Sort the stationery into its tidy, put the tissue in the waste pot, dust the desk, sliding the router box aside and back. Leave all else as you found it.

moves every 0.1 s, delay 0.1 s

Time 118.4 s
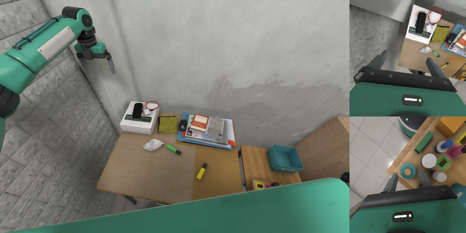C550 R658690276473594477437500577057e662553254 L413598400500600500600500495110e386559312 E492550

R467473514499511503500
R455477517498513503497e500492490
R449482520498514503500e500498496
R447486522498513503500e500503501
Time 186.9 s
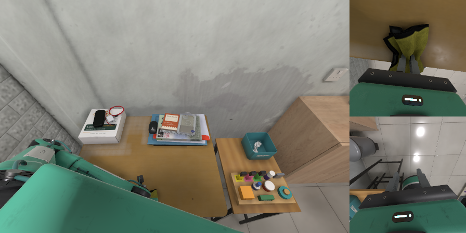C549 R691667257500600500518500402050e658554192 L464692277502600500600498503012e376611306 E517549

L435510498e457456482
L435510498
L435510499
L434510498
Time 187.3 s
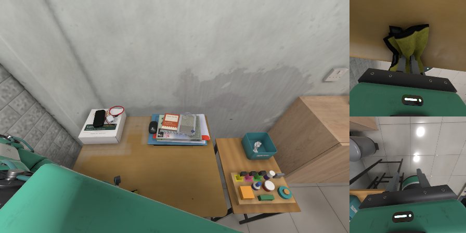C548 R691667257500600500518500402050e658555192 L441691277502600500600498503012e358591298 E517549

L433510498500500502500
L434510498
L434510498499500502500
L434510498
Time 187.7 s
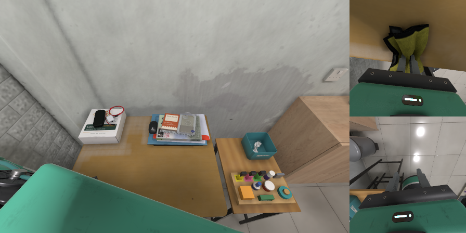C548 R691667257500600500518500402050e658555192 L417691276502600500600498503012e349571288 E517549

L434510498
L434510497500500503500
L434510498
L434510498
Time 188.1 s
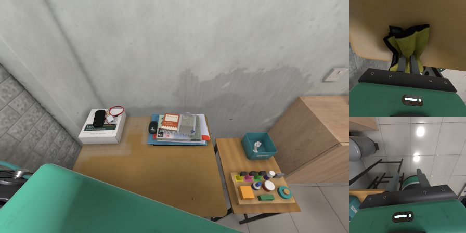C548 R691668257500600500518500402050e658555192 L393691275501600500600499503012e345556282 E517549

L434510498499500502500
L438510500
L457510515
L483510527
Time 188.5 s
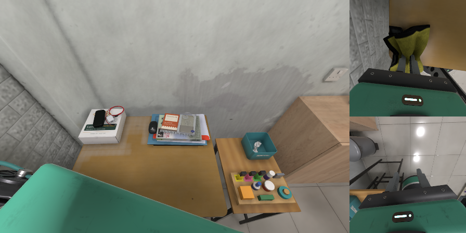C548 R691668257500600500518500402050e658555192 L370691276501600500600499503012e345548280 E517549

L510510510
L525510486
L511510481
L485510488
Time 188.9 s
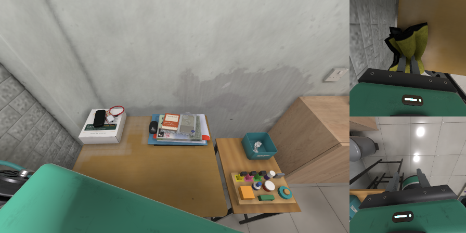C549 R691667257500600500518500402050e658555192 L374691276498600500600502503012e346549280 E517549

L478510493
L484510496
hold
hold
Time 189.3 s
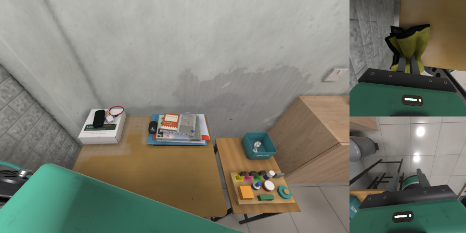C548 R691668257500600500518500402050e658555192 L369691275501600500600499503012e345548280 E517549

hold
hold
hold
L494509522
L493509546
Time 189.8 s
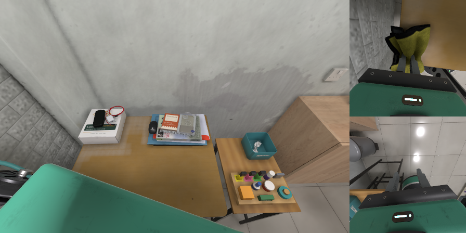C548 R691668257500600500518500402050e658555192 L369691275501600500600499503012e345547280 E517549

L495509562
L497508564
L498508565
L498508564
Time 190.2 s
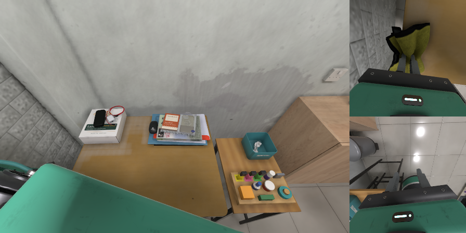C548 R691667257500600500518500402050e658555192 L367691301499600499600501503012e347549284 E517549

L498508564
L497508564
L498508563
L498508562
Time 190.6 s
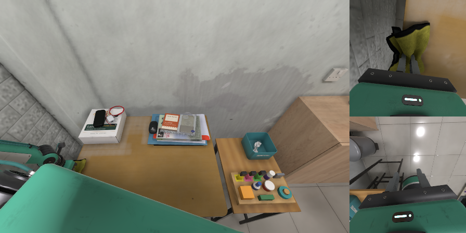C548 R691667257500600500518500402050e658555192 L367691327500600499600500503012e347557286 E517549

L498508561
L500508558
L515508538
L527508513
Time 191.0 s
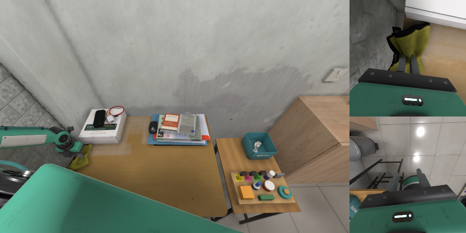C548 R691667257500600500518500402050e659555192 L368691348500600499600500503012e349568289 E517549

L511508486
L485508471500500499500
L478508487
L491508514
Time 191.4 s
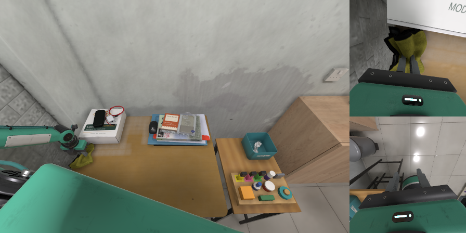C549 R691668257500600500518500402050e658555192 L367691342500600501600500503012e348565288 E517549

L516508521
L540508512e506519509
L554508502e507517511
L558508498
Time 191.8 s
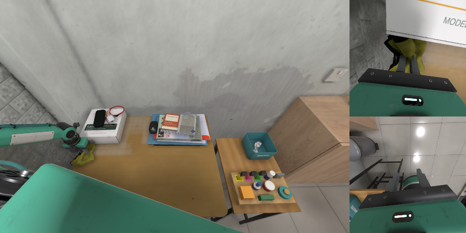C549 R691667257500600500518500402050e659555192 L379691349499600500600501503011e351571291 E517549

L558508497
L557508497
L557508498
L557508498
